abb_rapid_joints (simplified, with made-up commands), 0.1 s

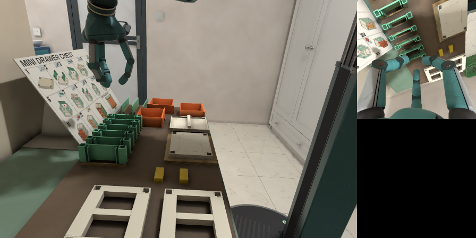R joints -45 48 47 -35 -88 -108, 502 341 228, -10 -3 -99, -87 49 8, 33, tips 0 -29 152, 20 11 152, -19 11 152. Torso joints 812. Base. Camera 138 769 345, 35 -86 -38, -92 -40 5
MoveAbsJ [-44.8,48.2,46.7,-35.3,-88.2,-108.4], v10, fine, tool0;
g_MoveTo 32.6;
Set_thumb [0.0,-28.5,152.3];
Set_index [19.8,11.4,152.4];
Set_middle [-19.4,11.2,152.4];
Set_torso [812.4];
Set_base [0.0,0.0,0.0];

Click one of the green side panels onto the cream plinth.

MoveAbsJ [-48.5,46.3,52.7,-33.7,-80.5,-118.7], v400, fine, tool0;
g_MoveTo 22.6;
Set_thumb [0.0,-26.5,151.3];
Set_index [13.8,8.4,150.4];
Set_middle [-13.4,8.2,150.4];
